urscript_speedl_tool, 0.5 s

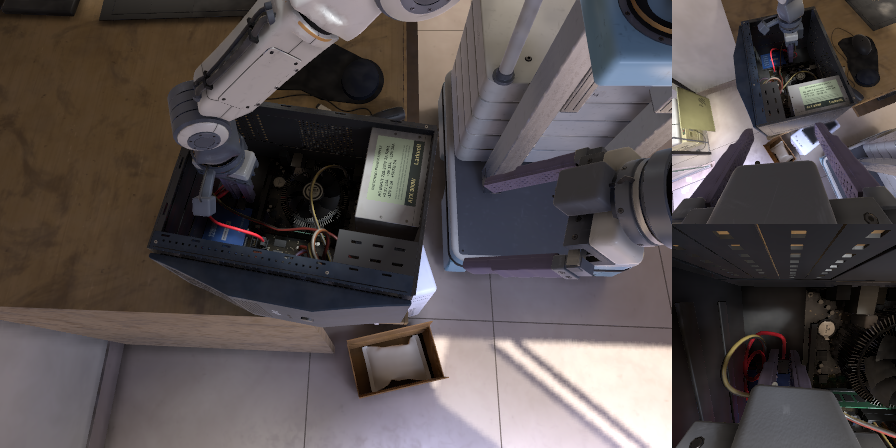R -193 698 310, -3 100 3, 96 4 -27, 13. L 129 434 155, -55 81 19, 33 0 94, 80. Camera 728, -5 94 34, 100 5 0

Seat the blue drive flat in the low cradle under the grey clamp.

speedl(in_tool([-0.001, 0.001, 0.004, 0.00, 0.00, 0.00]), a=5) # right
rq_move(255) # right
speedl(in_tool([0.000, 0.000, 0.000, 0.00, 0.00, 0.00]), a=5) # left
rq_move(0) # left
